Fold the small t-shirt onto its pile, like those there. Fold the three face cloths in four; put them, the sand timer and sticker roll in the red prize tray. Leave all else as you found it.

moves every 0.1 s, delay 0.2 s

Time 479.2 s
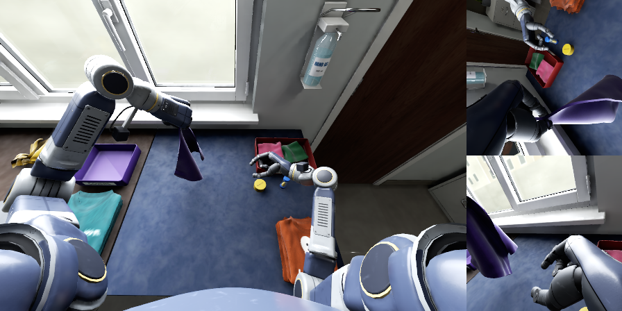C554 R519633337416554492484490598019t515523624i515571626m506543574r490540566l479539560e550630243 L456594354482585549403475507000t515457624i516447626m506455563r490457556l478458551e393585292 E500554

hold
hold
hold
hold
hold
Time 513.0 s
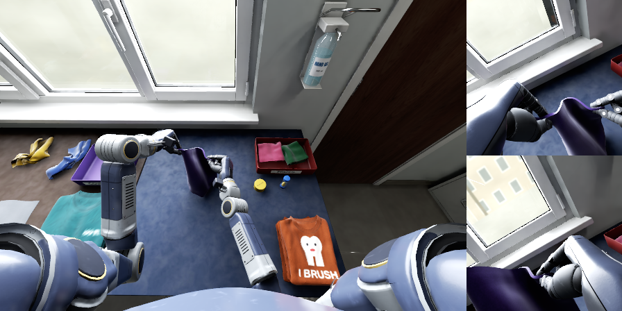C554 R474639353423530557553480582000t509545622i517551626m506545563r490543556l478542551e526623229 L449620348525596509500510400000t514456624i517447626m506455563r490457556l478458551e427627261 E500554

hold
R501500499500499500500
R500500498499497499500
R500500497498494497500
R500501496498492496500
R500502495497489495500
R500503493496486493500
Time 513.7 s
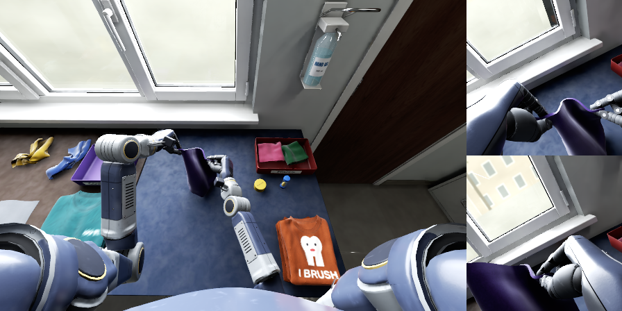C554 R474640352421534551547480586000t509545622i517551626m506545563r490543556l478542551e527623230 L449620348525596509500510400000t514456624i517447626m506455563r490457556l478458551e427627261 E500554

R501503492496485490500
R502501491497485489500i509457470e533510517
R503500491497486489500e540509522
R506499491496486487500e541507527
R510496490496486483500e538504529
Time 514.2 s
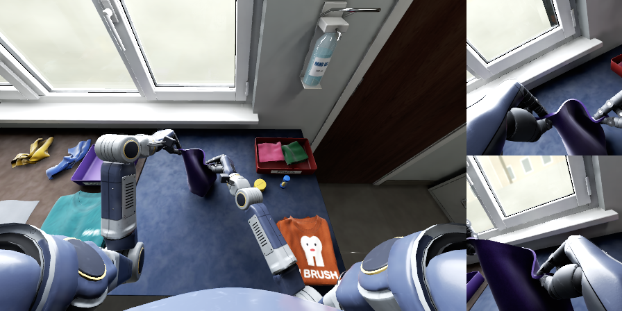C554 R474642347418550527520481596000t509546622i517552626m506545563r490543556l478542551e541628236 L449620348525596509500510400000t514456624i517447626m506455563r490457556l478458551e427627261 E500554

R514491490497487479500e536501533
R516486491498491478500e536497538
R518482494499495480500t512535478e535493542
R517480496499499483500e531489544
R515478497499501485500e526486546
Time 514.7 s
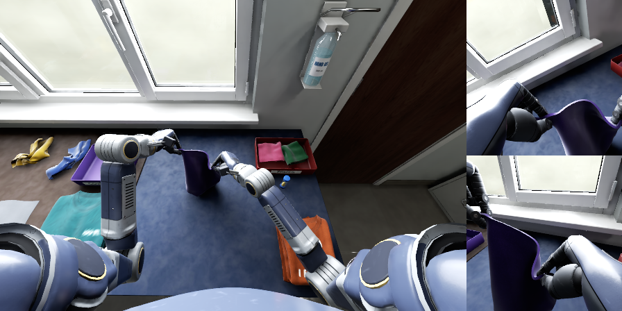C554 R481639342437577508494484599000t508547621i517552626m506545563r490543556l478542551e561630252 L449620348525596509500510400000t514456624i517447626m506455563r490457556l478458551e427627261 E500554

R514477498499503487500e520484545
R513477498498504489500e514482543
R511478498498504490500e509482540
R509480498499503491500e505482535
R507481498499503493500t513524484i505481484e503483530
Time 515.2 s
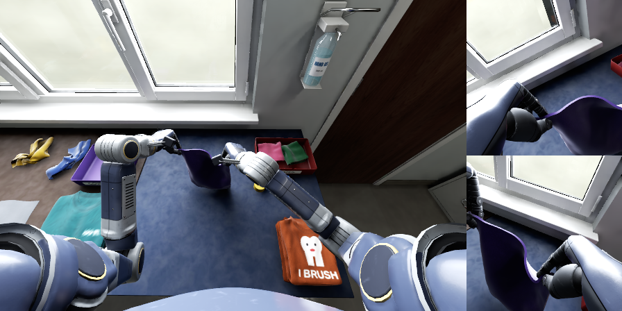C554 R490627341458591509495488599000t506550620i518548625m506545563r490543556l478542551e573622275 L449620348525596509500510400000t514456624i517447626m506455563r490457556l478458551e427627261 E500554

R506484498499503495500t511520488i502492493e501485525
R505487498499503496500e499488520
R504490498500502497500i502491492e498491514
R502494499500501498500t508511495i500500501m500498501r500500501
R501498499t507514493i500497499l500499501
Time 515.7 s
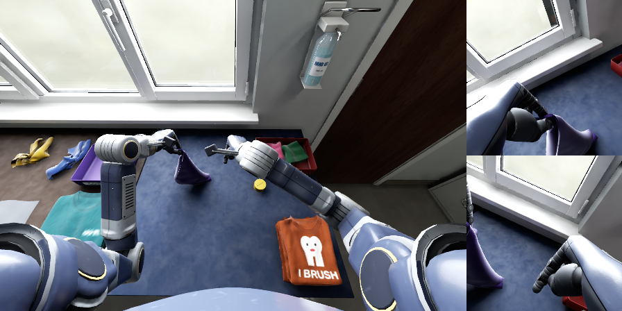C554 R493619341469595509499490599000t510560616i522524611m506547562r490543556l478542551e575614290 L449620348525596509500510400000t514456624i517447626m506455563r490457556l478458551e427627261 E500554

Rt507516491i501494496
Rt506508495i502498498m501499499r500501498l500501499 Li510544470
Rt504489505i499515507m500501499l500501498
Rt504499501i500506504m500501498
Rt504493503i500514508m500501498r499501498l500501498
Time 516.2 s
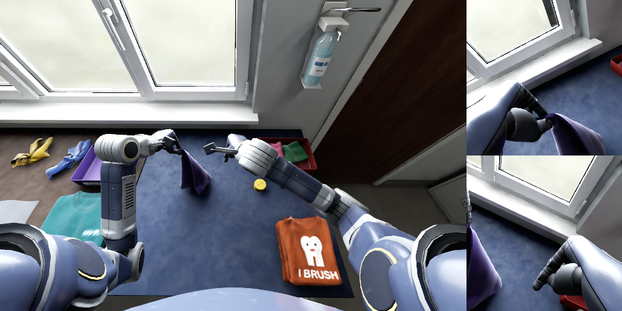C554 R494618341470595509500490600000t511560616i521527614m506548563r490543556l478542551e574613292 L449620348525596509500510400000t514456624i517447626m506455563r490457556l478458551e427627261 E500554

Rt504486505i499519509m500500498
Rm501497500r500499502l501499502
R500500499t503487505i501516507m501496503r500498504l501498504
Rt503493502i501510504m500497505r500498505l501498504
Rr500499504l501499503
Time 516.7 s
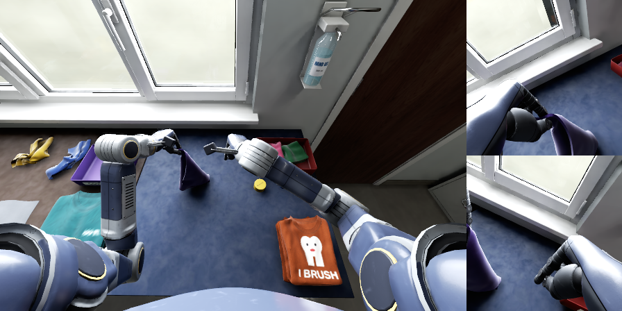C554 R494618341470595509500490600000t509549620i520541622m506547562r490543555l478542550e574613292 L449620348525596509500510400000t514456624i517447626m506455563r490457556l478458551e427627261 E500554

R500499499m500499503l501499502
Ri501505502
R501499498 L500499498
R503496494500500497500t502496501 L496494488
R506492490500500493500 L491488476501500500500
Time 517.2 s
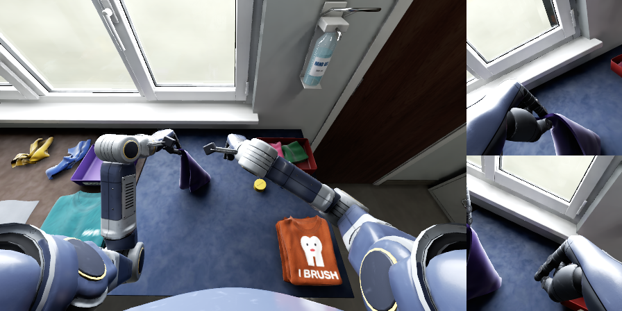C554 R493618341470595509500490600000t509547620i520545624m506544568r490542560l479540554e574613292 L449620348525596509500510400000t514456624i517447626m506455563r490457556l478458551e427627261 E500554

R506490488500501492500 L488485471
R506491488500501492500 L489486472
R504494492l500500501 L493491482
R502497497500500498500t502504499i501496499m500500501r500499501 L498497493
Rt504520491i504480489
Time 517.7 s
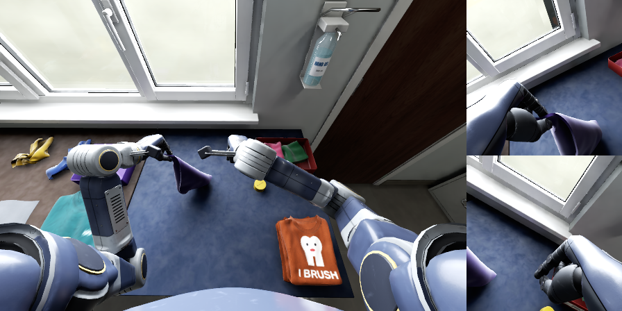C554 R497614336482598510499490599000t510544620i521549625m506544568r490542560l479540554e572610297 L444614336525596511501511401000t514456624i517447626m506455563r490457556l478458551e430628257 E500554

Rt506532480i507467477m500500499r500500499l501501499
R501500499t506527484i508473482m500500497r500501497l501501498 L500499499500500501500
Rt505512494i506493495
Rt504499501i502511507m500500497r500501497l500500498
Rt503492504i502518511m500500497l500500498
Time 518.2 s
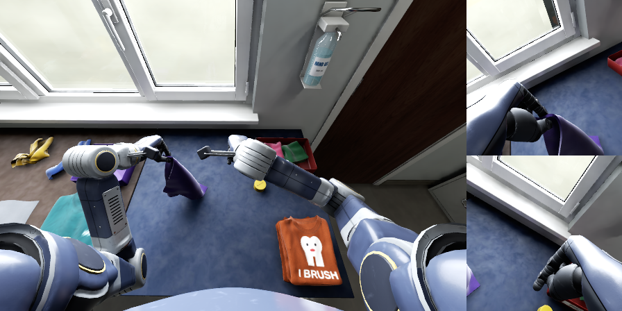C554 R497614336482598510499490600000t509558614i522526612m506545567r490542559l479541554e572609298 L444614336524597510500510401000t514456624i517447626m506455563r490457556l478458551e430628257 E500554

Rt502485506i502522511m500500497r500501497
Rm500500498r500501499l500501499
Rt499476505i498512504m500498510r500498510l500498508
Rt500482503
Rt501488502i498503501
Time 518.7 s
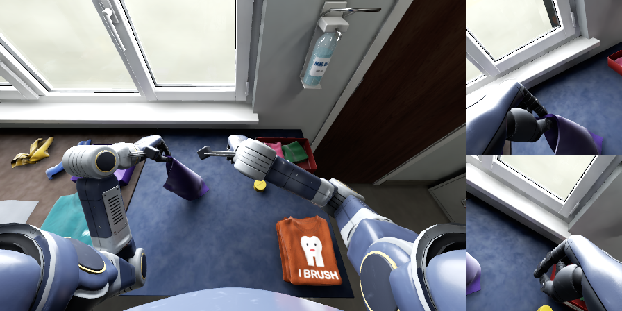C554 R497614336482598510499490600000t510543620i523551625m506546564r490543556l478541551e572609298 L444614336524597510500510401000t514456624i517447626m506455563r490457556l478458551e430628257 E500554

Rt502494501i498500500
Rt502498501i498498500
Rt502501501
Rt502502501i499498500
Rt502503500i499498499
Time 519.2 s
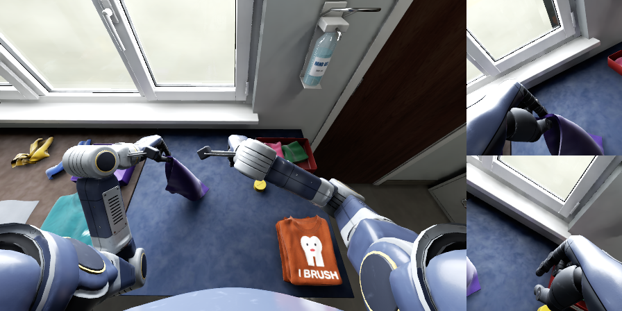C554 R497614336482598510499490600007t512527623i519554626m506544574r490540566l478539559e572609298 L444614336524597510500510401000t514456624i517447626m506455563r490457556l478458551e430628257 E500554

Rt502504500
Rt501504500i499500500
hold
Rt501504501i499503501
Rt501504501i499501500
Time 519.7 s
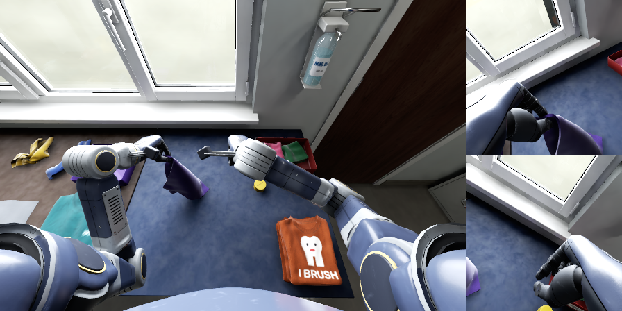C554 R497614336482598510499490600000t514532624i518549625m506544574r490540566l478539559e572609298 L444614336524597510500510401000t514456624i517447626m506455563r490457556l478458551e430628257 E500554

Rt500505501
Rt500506500 Li510544470
Rt500507500
Rt500506498i500496499
Rt503522491i504478491m500500498r500500498l501500498
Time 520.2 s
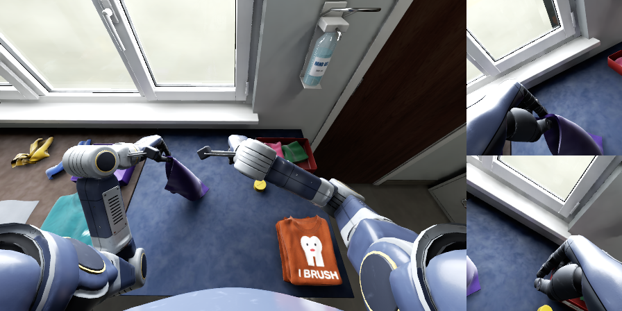C554 R497614336482598510499490600000t515538625i517551625m506544574r490540566l478539559e572609298 L444614336524597510500510401000t514456624i517447626m506455563r490457556l478458551e430628257 E500554

Ri504479491m500500497r500500497l501501497
Rt501511496i502489496m500500497l502501497
Rt500502500i500501501m500500497r500500497l501500497
Rt501503499i501500500m500500497r500500497l500500498
Rm500500499r500500499l499500500
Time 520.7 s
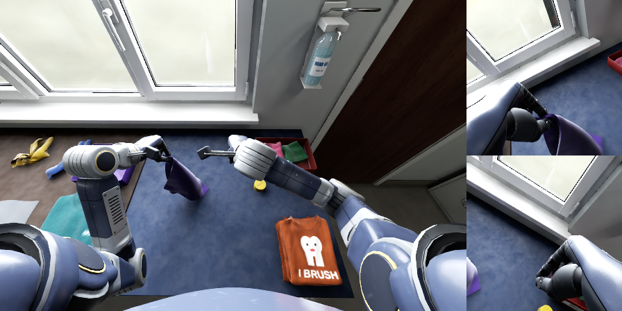C554 R497614336482598510499490600000t514540624i517549625m506544571r490540564l479540557e572609298 L444614336524597510500510401000t514456624i517447626m506455563r490457556l478458551e430628257 E500554

Rm500500501
Rr500500501l500500502
Rr500500501
hold
hold
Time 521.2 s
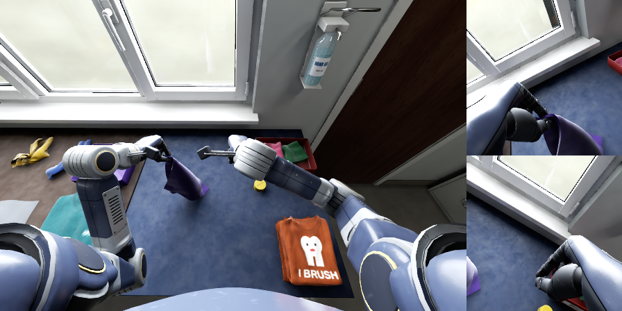C554 R497614336482598510499490600000t514539625i518550625m506544570r490540562l478540557e572609298 L444614336524597510500510401000t514456624i517447626m506455563r490457556l478458551e430628257 E500554

hold
hold
R502501499500500502500 L501497499499499501500
R504502499500500504500t500499499i500504501m500500501r500500501 L501494500498497502500
R507504499500501506500t500490500i499514502m500500502r500500502l500500501 L502492501497496504500
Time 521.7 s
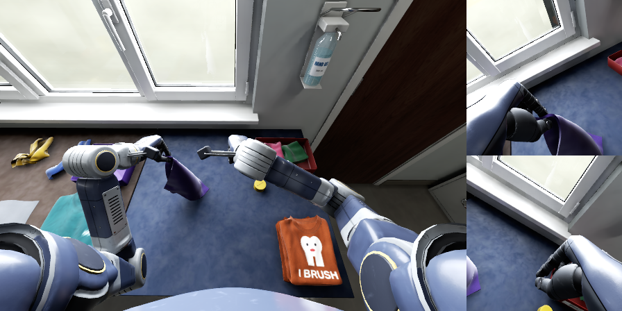C554 R497614336482598510499490600000t514539625i518550625m506544571r490540563l479540557e572609298 L444614336524597510501510401000t514456624i517447626m506455563r490457556l478458551e430628257 E500554

R508506500500501507500t500483500i498521501m500500503l500500502 L502490501496495505500
R510508500500501509500t500484500i497522501m500500503r500500502 L502487502495493506500
R512508500500501511500t500490500i498514499e514516463 L503486503494491507500
R512509500500501512500i499505498e512515459 L504486503494491508500
R511509500499501512500t501500500 L505485503494492508500e473471538
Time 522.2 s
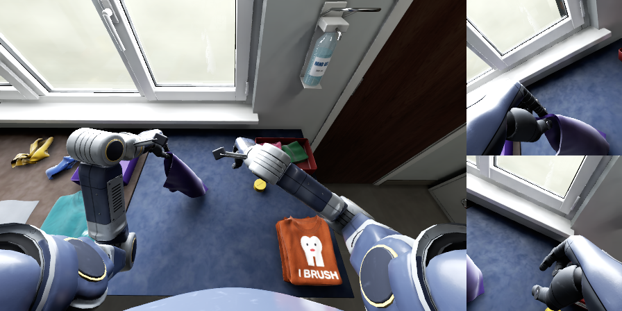C554 R501617336469595510502491600018t514524624i516570627m506544574r490540565l478540559e577615287 L444609337515599504510503401000t514456624i517447626m506455563r490457556l478458551e422624267 E500554

R509508499499501511500 L505486504494492507500e451453535
R507508499500502510500 L502489503494492507500e443439530
R506508499500502510500 L500492502494492507500i510545470e453434527
R506509499500501511500 L502492502494492507500e468432527
R506509500500501512500 L504491503493491507500e482435527
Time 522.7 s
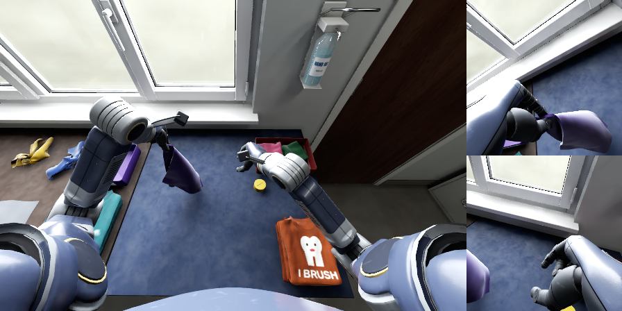C554 R505622337450586510507493599020t515523624i515572625m506544574r490540566l478540559e580623265 L445603338500600494526494403000t514456624i517447626m506455563r490457556l478458551e402603286 E500554

R505509500500502512500 L504491504493489505500e493442524
R504510499501502511500 L504492504493489504500e500450520
R503510499502502511500 L504492504493489504500e505455518
R503510498503503511500 L504492504494489504500e508459516
R502510498503503511500e522489488 L504493504494489503500e511463514
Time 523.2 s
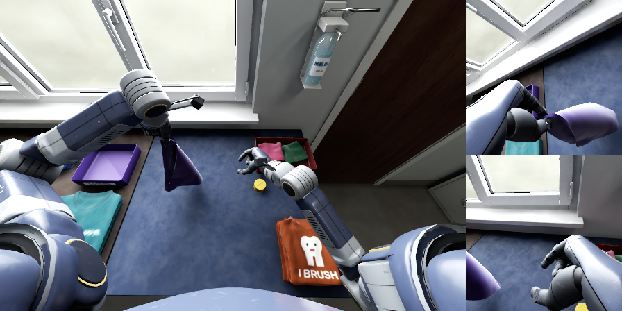C554 R506627337433573512511493599020t515523624i515572625m506544574r490540566l478540559e580625248 L446599340491598480544486411000t514456624i516446626m506455563r490457556l478458551e392570299 E500554

R502510498503503511500e522488492 L504494504493489503500e513466513
R502510498503503511500e518489493 L504495504493489504500t507460475e516469512
R501510498503503511500e513491492 L505495504493489504500e517472511
R501510498503503511500t500501500e507494492 L505495504493489504500e518474510
R501509498503502510500e503497492 L504497504494490503500e518478509
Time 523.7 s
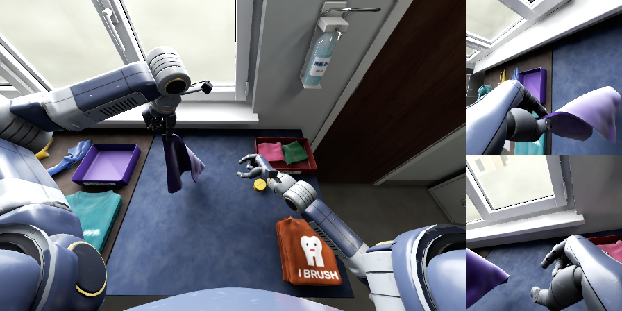C554 R506632337420557520518491598020t515523624i515572625m506544574r490540566l478540559e591618241 L448595343490593466563479425000t514456624i516446626m506455563r490457556l478458551e399549307 E500554

R501507498503502509500e499499493 L504498503495492503500e515483507
R500505499502502507500e498500495 L503498502496494502500e513487505
R500504499501501505500 L502498501498495502500
L501499500499497501500e506495502
hold
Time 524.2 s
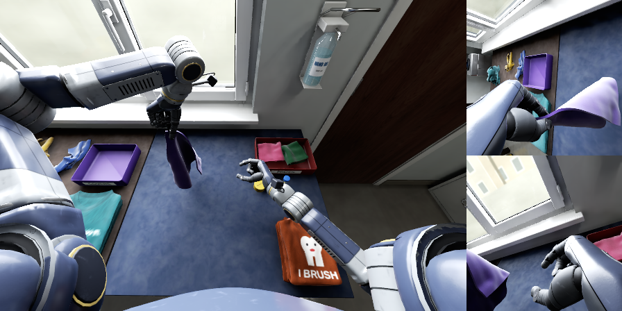C554 R506635337413542526524490597019t515523624i515572625m506544574r490540566l478540559e593617237 L451594344492589455575476438000t514456624i516446626m506455563r490457556l478458551e407538311 E500554

R499500498501500500500
hold
hold
hold
hold
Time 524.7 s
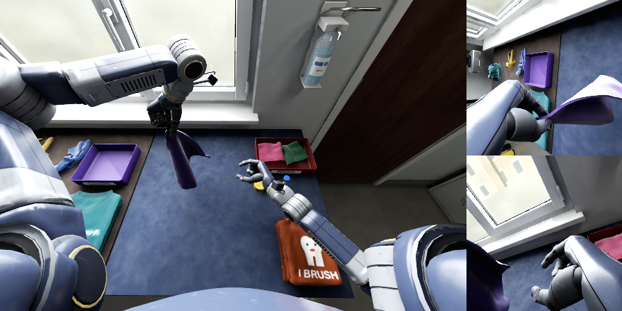C554 R506636337412540526524489597019t515523624i515572625m506544574r490540566l478540559e592617236 L451594345492589454576476440000t514456624i516446626m506455563r490457556l478458551e409537311 E500554

hold
L498500499
hold
R500499499
hold
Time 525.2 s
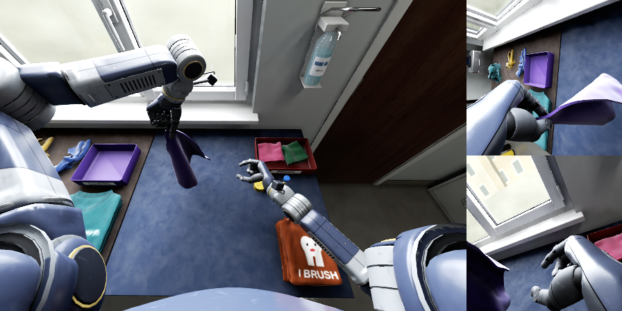C554 R506636337412540526524489597019t515523624i515572625m506544574r490540566l478540559e592617236 L450594345492589454576476440000t514456624i516446626m506455563r490457556l478458551e408537311 E500554

hold
hold
hold
hold
hold
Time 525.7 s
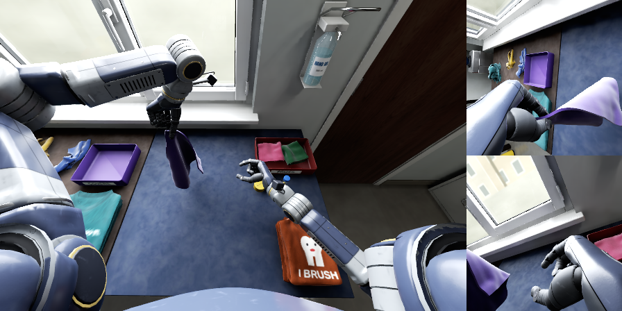C554 R506636337412540526524489597019t515523624i515572625m506544574r490540566l478540559e593617236 L450594345492589454576476440000t514456624i516446626m506455563r490457556l478458551e408537311 E500554

hold
hold
hold
hold
hold
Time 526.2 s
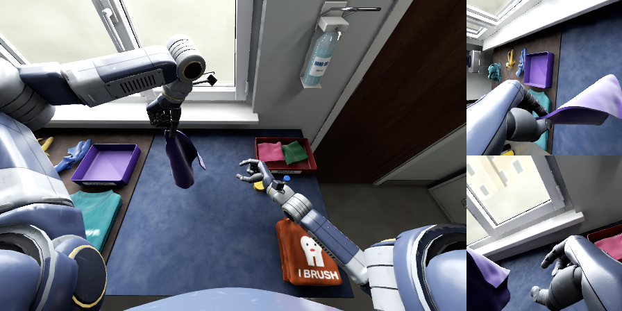C554 R506636337412540526524489597019t515523624i515572625m506544574r490540566l478540559e593617236 L450594345492589454576476440000t514456624i516446626m506455563r490457556l478458551e408537311 E500554

hold
hold
hold
hold
hold
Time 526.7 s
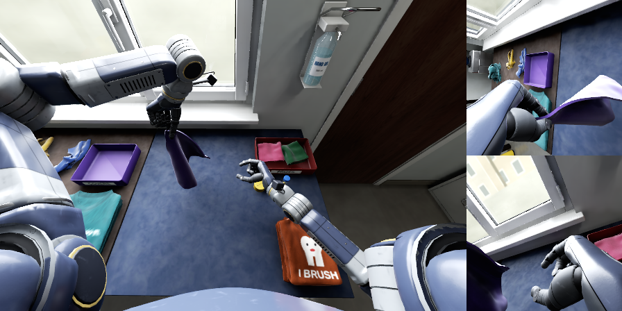C554 R506636337412540526524489597019t515523624i515572625m506544574r490540566l478540559e593617236 L450594345492589454576476440000t514456624i516446626m506455563r490457556l478458551e408537311 E500554

hold
hold
hold
hold
hold
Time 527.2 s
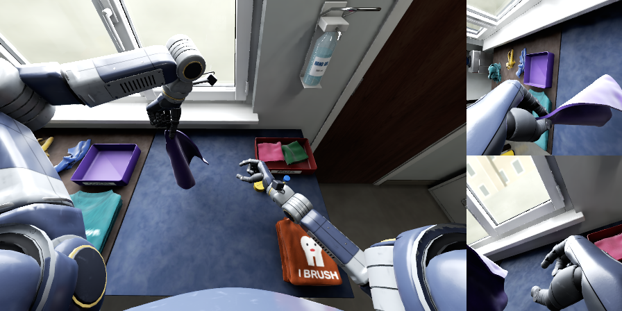C554 R506636337412540526524489597019t515523624i515572625m506544574r490540566l478540559e593617236 L450594345492589454576476440000t514456624i516446626m506455563r490457556l478458551e408537311 E500554

hold
hold
hold
hold
hold
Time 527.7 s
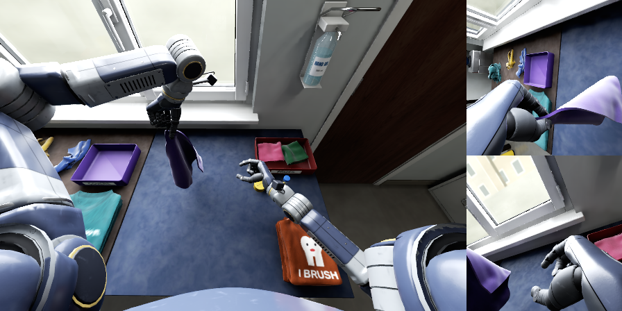C554 R506636337412540526524489597019t515523624i515572625m506544574r490540566l478540559e593617236 L450594345492589454576476440000t514456624i516446626m506455563r490457556l478458551e408537311 E500554

hold
hold
hold
hold
hold
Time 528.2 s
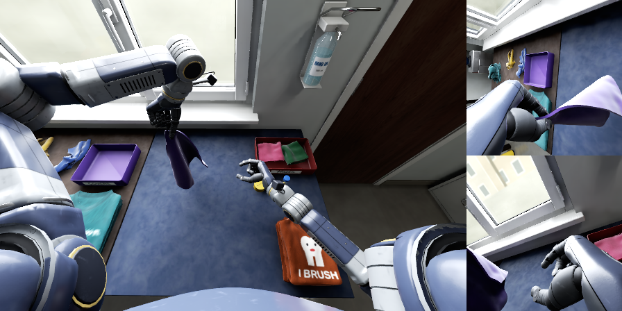C554 R506636337412540526524489597019t515523624i515572625m506544574r490540566l478540559e593617236 L450594345492589454576476440000t514456624i516446626m506455563r490457556l478458551e408537311 E500554

hold
hold
hold
hold
hold
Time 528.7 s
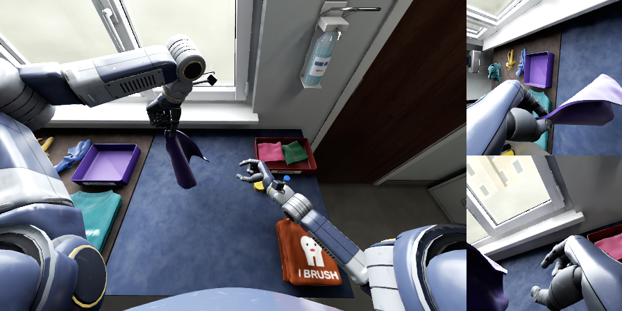C554 R506636337412540526524489597019t515523624i515572625m506544574r490540566l478540559e593617236 L450594345492589454576476440000t514456624i517446626m506455563r490457556l478458551e408537311 E500554

hold
hold
hold
hold
hold
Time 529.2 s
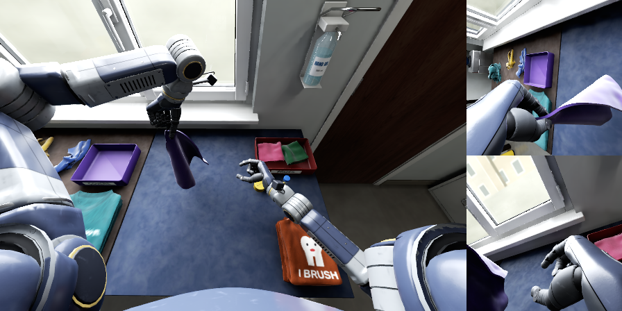C554 R506636337412540526524489597019t515523624i515572625m506544574r490540566l478540559e593617236 L450594345492589454576476440000t514456624i517446626m506455563r490457556l478458551e408537311 E500554

hold
hold
hold
hold
hold
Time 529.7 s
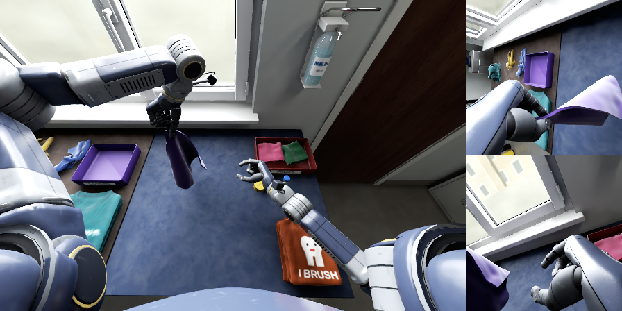C554 R506636337412540526524489597019t515523624i515572625m506544574r490540566l478540559e593617236 L450594345492589454576476440000t514456624i517446626m506455563r490457556l478458551e408537311 E500554

hold
hold
hold
hold
hold
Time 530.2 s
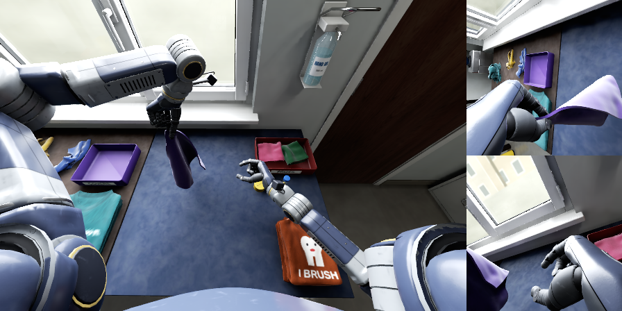C554 R506636337412540526524489597019t515523624i515572625m506544574r490540566l478540559e593617236 L450594345492589454576476440000t514456624i517446626m506455563r490457556l478458551e408537311 E500554

hold
hold
hold
hold
hold
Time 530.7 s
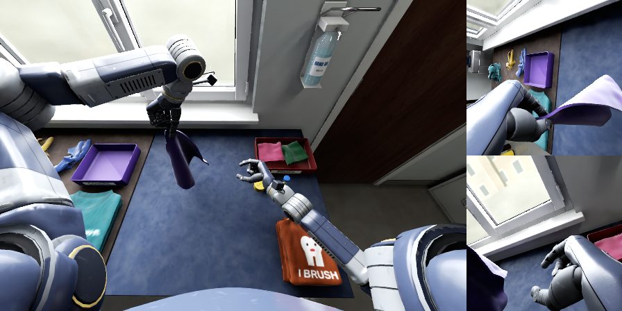C554 R506636337412540526524489597019t515523624i515572625m506544574r490540566l478540559e593617236 L450594345492589454576476440000t514456624i517446626m506455563r490457556l478458551e408537311 E500554

hold
hold
hold
hold
hold
hold
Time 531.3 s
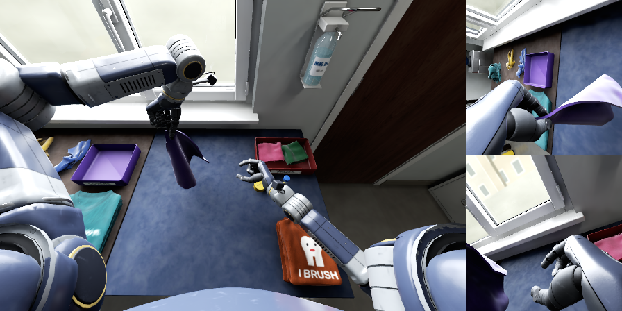C554 R506636337412540526524489597019t515523624i515572625m506544574r490540566l478540559e593617236 L450594345492589454576476440000t514456624i517446626m506455563r490457556l478458551e408537311 E500554

hold
hold
hold
hold
hold
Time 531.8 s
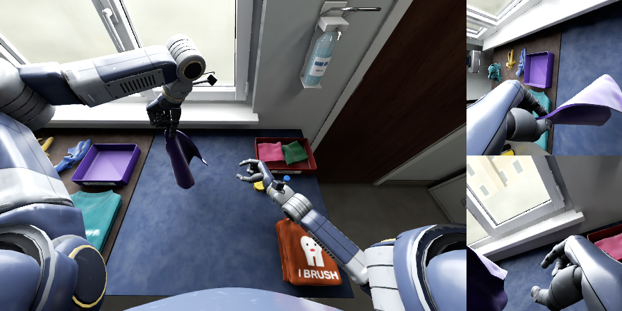C554 R506636337412540526524489597019t515523624i515572625m506544574r490540566l478540559e593617236 L450594345492589454576476440000t514456624i517446626m506455563r490457556l478458551e408537311 E500554

hold
hold
hold
hold
hold
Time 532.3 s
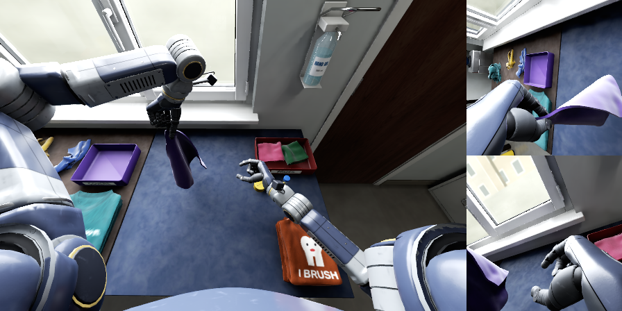C554 R506636337412540526524489597019t515523624i515572625m506544574r490540566l478540559e593617236 L450594345492589454576476440000t514456624i517446626m506455563r490457556l478458551e408537311 E500554

hold
hold
hold
hold
hold
hold
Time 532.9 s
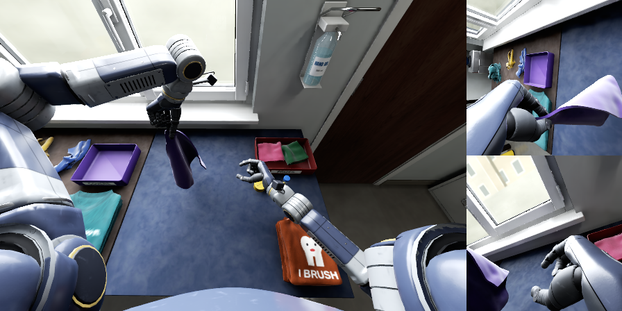C554 R506636337412540526524489597019t515523624i515572625m506544574r490540566l478540559e593617236 L450594345492589454576476440000t514456624i517446626m506455563r490457556l478458551e408537311 E500554

hold
hold
hold
Li510545470
hold
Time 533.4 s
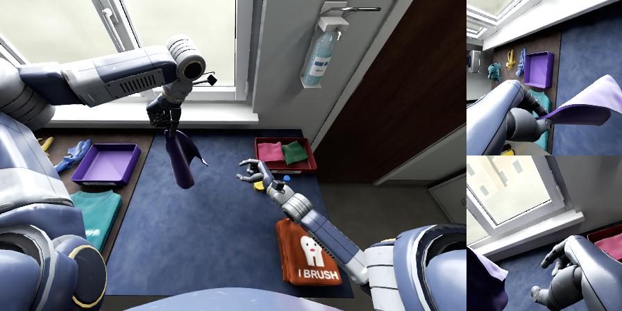C554 R506636337412540526524489597019t515523624i515572625m506544574r490540566l478540559e593617236 L450594345492589454576476440000t514456624i517446626m506455563r490457556l478458551e408537311 E500554

hold
hold
hold
hold
hold
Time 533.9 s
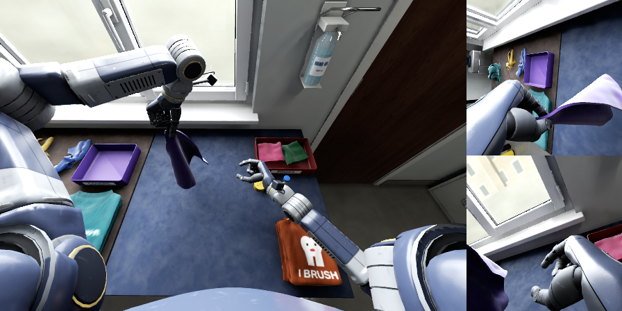C554 R506636337412540526524489597019t515523624i515572625m506544574r490540566l478540559e593617236 L450594345492589454576476440000t514456624i516446626m506455563r490457556l478458551e408537311 E500554

hold
hold
hold
hold
hold
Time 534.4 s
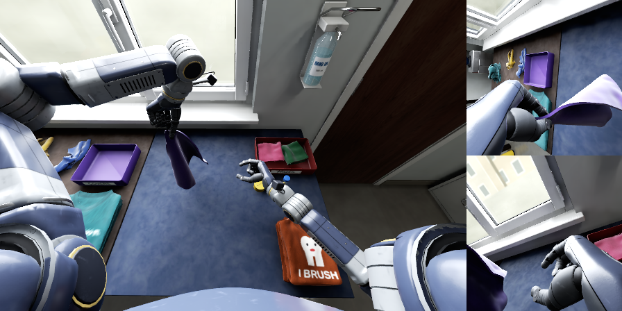C554 R506636337412540526524489597019t515523624i515572625m506544574r490540566l478540559e593617236 L450594345492589454576476440000t514456624i516446626m506455563r490457556l478458551e408537311 E500554

hold
hold
hold
hold
hold
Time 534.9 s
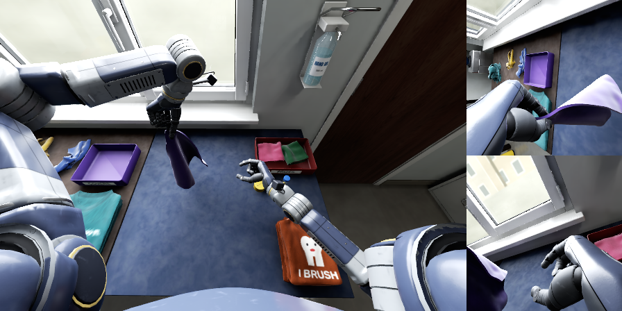C554 R506636337412540526524489597019t515523624i515572625m506544574r490540566l478540559e593617236 L450594345492589454576476440000t514456624i516446626m506455563r490457556l478458551e408537311 E500554

hold
hold
hold
hold
hold
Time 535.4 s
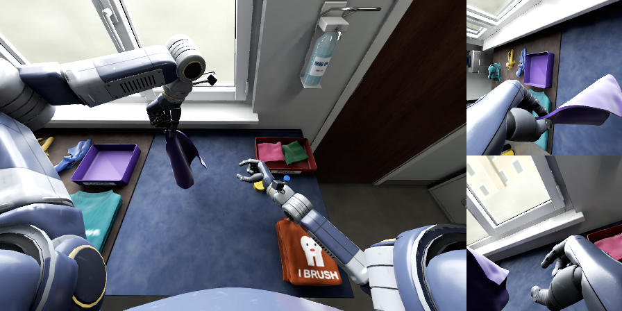C554 R506636337412540526524489597019t515523624i515572625m506544574r490540566l478540559e593617236 L450594345492589454576476440000t514456624i516446626m506455563r490457556l478458551e408537311 E500554

hold
hold
hold
hold
hold
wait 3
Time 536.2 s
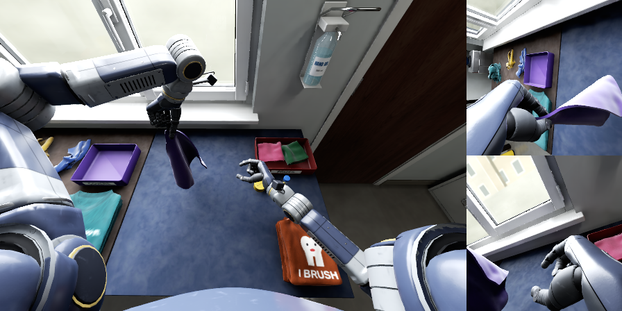C554 R506636337412540526524489597019t515523624i515572625m506544574r490540566l478540559e593617236 L450594345492589454576476440000t514456624i516446626m506455563r490457556l478458551e408537311 E500554

hold
hold
hold
hold
hold
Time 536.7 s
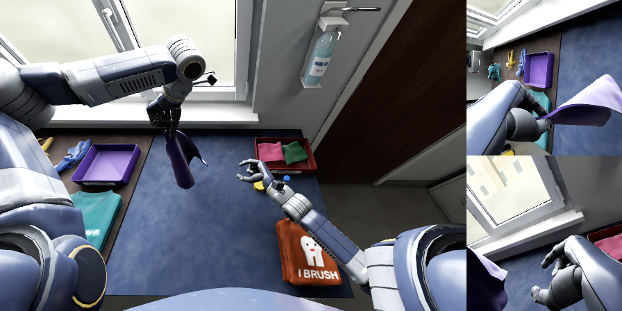C554 R506636337412540526524489597019t515523624i515572625m506544574r490540566l478540559e593617236 L450594345492589454576476440000t514456624i516446626m506455563r490457556l478458551e408537311 E500554

hold
hold
hold
hold
hold
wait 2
